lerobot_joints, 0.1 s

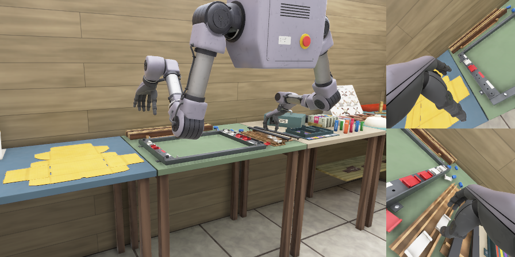R joints 4 34 84 44 -52 -16, 498 -478 75, 2 1 -100, 99 16 2, 53, tips 15 13 124, 24 81 126, 5 81 125, -11 40 66, -27 38 59. L joints 1 11 133 9 -96 8, 430 300 256, 0 0 -100, -100 0 0, 96, tips 15 12 123, 26 -105 124, 5 -106 125, -16 -106 122, -40 -102 103. Torso joints 731. Base. Camera -781 716 462, 86 -45 -22, -46 -89 0
{"right_j1.pos": 4.0, "right_j2.pos": 33.7, "right_j3.pos": 83.7, "right_j4.pos": 44.1, "right_j5.pos": -51.8, "right_j6.pos": -16.4, "right_grip.pos": 55, "right_thumb_x.pos": 15.1, "right_thumb_y.pos": 13.0, "right_thumb_z.pos": 124.3, "right_index_x.pos": 23.6, "right_index_y.pos": 80.9, "right_index_z.pos": 125.8, "right_middle_x.pos": 5.0, "right_middle_y.pos": 80.8, "right_middle_z.pos": 125.1, "right_ring_x.pos": -11.3, "right_ring_y.pos": 40.3, "right_ring_z.pos": 65.8, "right_little_x.pos": -27.1, "right_little_y.pos": 37.8, "right_little_z.pos": 59.1, "left_j1.pos": 0.9, "left_j2.pos": 11.3, "left_j3.pos": 133.1, "left_j4.pos": 9.2, "left_j5.pos": -96.3, "left_j6.pos": 7.8, "left_grip.pos": 100, "left_thumb_x.pos": 15.0, "left_thumb_y.pos": 12.0, "left_thumb_z.pos": 123.1, "left_index_x.pos": 25.9, "left_index_y.pos": -105.4, "left_index_z.pos": 124.4, "left_middle_x.pos": 5.0, "left_middle_y.pos": -106.2, "left_middle_z.pos": 125.3, "left_ring_x.pos": -16.1, "left_ring_y.pos": -106.4, "left_ring_z.pos": 121.7, "left_little_x.pos": -39.7, "left_little_y.pos": -102.0, "left_little_z.pos": 103.2, "t1.pos": 731.3, "forward.pos": 0.0, "left.pos": 0.0, "turn_left.pos": 0.0}

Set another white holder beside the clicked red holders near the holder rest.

{"right_j1.pos": 4.7, "right_j2.pos": 35.0, "right_j3.pos": 80.5, "right_j4.pos": 47.8, "right_j5.pos": -49.8, "right_j6.pos": -20.5, "right_grip.pos": 55, "right_thumb_x.pos": 14.9, "right_thumb_y.pos": 12.4, "right_thumb_z.pos": 124.3, "right_index_x.pos": 23.4, "right_index_y.pos": 80.9, "right_index_z.pos": 125.7, "right_middle_x.pos": 5.0, "right_middle_y.pos": 81.0, "right_middle_z.pos": 125.1, "right_ring_x.pos": -11.5, "right_ring_y.pos": 40.2, "right_ring_z.pos": 65.2, "right_little_x.pos": -27.2, "right_little_y.pos": 37.8, "right_little_z.pos": 59.2, "left_j1.pos": 0.8, "left_j2.pos": 11.3, "left_j3.pos": 133.1, "left_j4.pos": 9.1, "left_j5.pos": -96.3, "left_j6.pos": 7.7, "left_grip.pos": 100, "left_thumb_x.pos": 15.0, "left_thumb_y.pos": 11.9, "left_thumb_z.pos": 123.1, "left_index_x.pos": 25.9, "left_index_y.pos": -105.4, "left_index_z.pos": 124.4, "left_middle_x.pos": 5.0, "left_middle_y.pos": -106.2, "left_middle_z.pos": 125.3, "left_ring_x.pos": -16.1, "left_ring_y.pos": -106.4, "left_ring_z.pos": 121.7, "left_little_x.pos": -39.7, "left_little_y.pos": -102.0, "left_little_z.pos": 103.2, "t1.pos": 731.3, "forward.pos": 0.0, "left.pos": 0.0, "turn_left.pos": 0.0}
